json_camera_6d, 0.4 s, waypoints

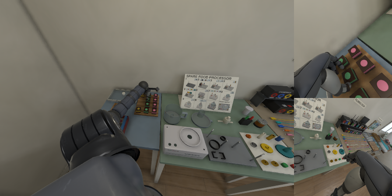R 489 179 262, 0 75 66, 81 -39 44, 96, tips 15 -12 123, 21 106 124, 4 106 125, -13 107 122, -28 104 102. L 10 -7 912, 0 75 66, -21 65 -73, 27, tips 15 -18 124, 15 -76 125, 6 -44 74, -10 -40 66, -21 -39 60. Base. Head 54 41. Camera 660, 0 -75 -66
{"right": {"position": [0.489, 0.179, 0.262], "rotation": [-0.585, -0.536, 0.608, 0.811, -0.387, 0.439], "gripper": 0.096, "thumb": [0.015, -0.012, 0.123], "index": [0.021, 0.106, 0.124], "middle": [0.004, 0.106, 0.125], "ring": [-0.013, 0.107, 0.122], "little": [-0.028, 0.104, 0.102]}, "left": {"position": [0.010, -0.007, 0.912], "rotation": [0.977, 0.144, -0.159, -0.215, 0.648, -0.731], "gripper": 0.027, "thumb": [0.015, -0.018, 0.124], "index": [0.015, -0.076, 0.125], "middle": [0.006, -0.044, 0.074], "ring": [-0.010, -0.040, 0.066], "little": [-0.021, -0.039, 0.060]}, "base": [0.000, 0.000, 0.000], "head": [0.946, 0.722]}

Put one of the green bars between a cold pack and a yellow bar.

{"right": {"position": [0.489, 0.179, 0.262], "rotation": [-0.585, -0.536, 0.608, 0.811, -0.387, 0.439], "gripper": 0.096, "thumb": [0.015, -0.012, 0.123], "index": [0.021, 0.106, 0.124], "middle": [0.004, 0.106, 0.125], "ring": [-0.013, 0.107, 0.122], "little": [-0.028, 0.104, 0.102]}, "left": {"position": [0.011, 0.009, 0.926], "rotation": [0.977, 0.144, -0.159, -0.215, 0.648, -0.731], "gripper": 0.027, "thumb": [0.015, -0.017, 0.124], "index": [0.015, -0.076, 0.125], "middle": [0.006, -0.044, 0.074], "ring": [-0.010, -0.041, 0.066], "little": [-0.021, -0.039, 0.059]}, "base": [0.000, 0.000, 0.000], "head": [0.945, 0.722]}
